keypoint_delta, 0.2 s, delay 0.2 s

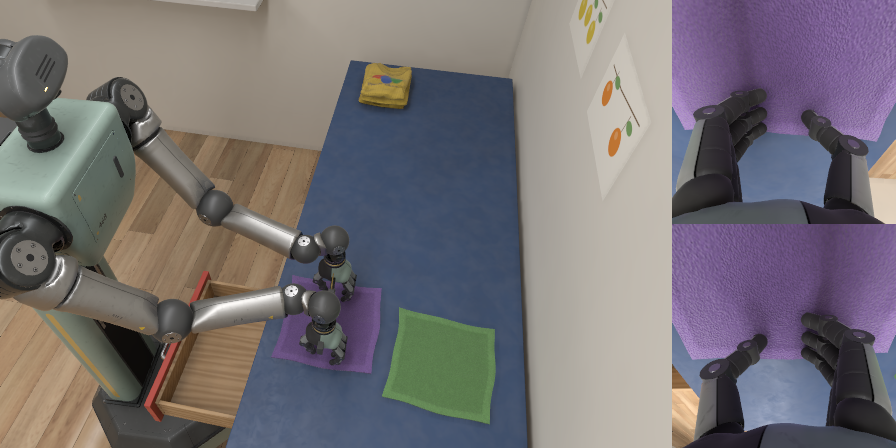R -28 1270 615, -2 100 0, 99 2 -16, 40, tips 0 -29 145, 23 28 146, 0 28 146, -23 28 146. L 3 1270 812, 1 100 -1, -98 1 17, 40, tips 0 30 145, 23 -28 147, 0 -28 147, -23 -28 147. Base. Camera 2071, 0 77 64, 100 0 0

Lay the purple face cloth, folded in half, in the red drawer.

R500503500505500499496500501t500500500i500498500m500498500r500498501 L500503500504500499495500500t500497500i500502500m500502500r500502500 B500500500
